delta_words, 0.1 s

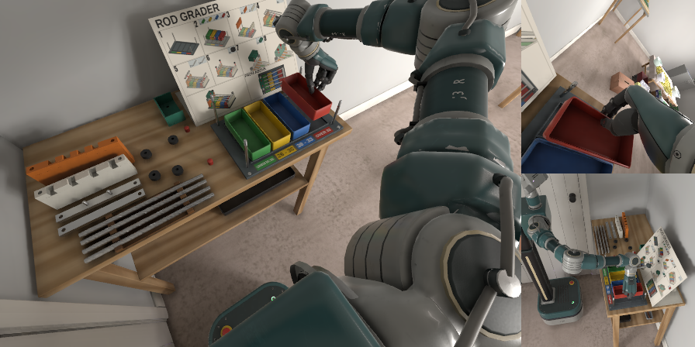R 165 474 595, 0 99 -17, 89 7 45, 0, tips 15 40 125, 24 52 126, 7 54 125, -10 43 56, -22 42 51. Base. Head -32 59. Camera 563, 0 86 52, 100 0 0

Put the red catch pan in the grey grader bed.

R down 23 tipnear 1 tipleft 4t503518493i498490496m499493496r500500500l500500500 B500500500
